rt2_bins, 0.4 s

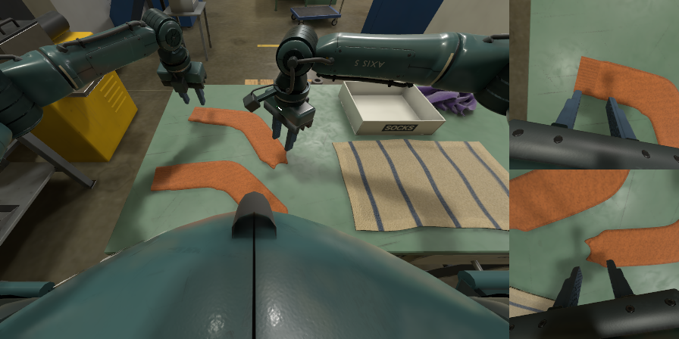R 450 -72 910, 0 0 -100, 82 57 0, 40. L 626 185 906, 26 -3 -97, -12 -99 -1, 40. Base. Head 0 54. Camera 102 0 1265, 58 0 -81, 0 -100 0

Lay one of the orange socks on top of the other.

0 145 135 83 128 128 99 163 147 130 83 128 127 124 162 128 128 128 128 128
